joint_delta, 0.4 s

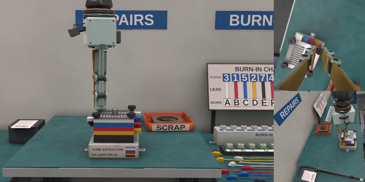R joints 29 45 100 0 35 -43, 733 -383 136, 0 0 -100, 25 -97 0, 21. Torso joints 163. Base. Camera 613 602 334, 1 -99 -17, -100 -1 0

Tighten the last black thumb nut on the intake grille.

R500500500499501869496 B500500500
